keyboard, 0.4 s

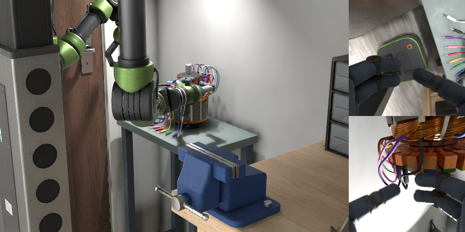R 71 501 1839, 27 -3 96, -96 0 27, 16, tips 0 -17 130, 12 18 131, -12 15 131. L -179 463 1876, -19 98 -4, 97 19 13, 13, tips 0 16 130, 12 -14 131, -12 -14 131. Base. Camera 672, 0 32 95, 100 1 0

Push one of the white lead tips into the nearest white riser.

R> a2 r2 s5 x1 index 0 -2 -1
